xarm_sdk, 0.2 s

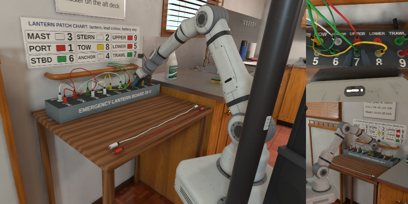R 728 197 88, 53 36 -77, 56 -83 0, 23. Base. Camera -376 521 392, 87 -35 -33, -35 -93 6
arm.set_servo_cartesian([728.4, 196.7, 88.3, -179.9, -39.9, 33.9])
arm.set_gripper_position(181)
base.move(0.0, 0.0, 0.0)

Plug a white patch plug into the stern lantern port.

arm.set_servo_cartesian([724.3, 194.0, 94.5, -180.0, -39.6, 34.0])
arm.set_gripper_position(220)
base.move(0.2, 0.0, 0.0)
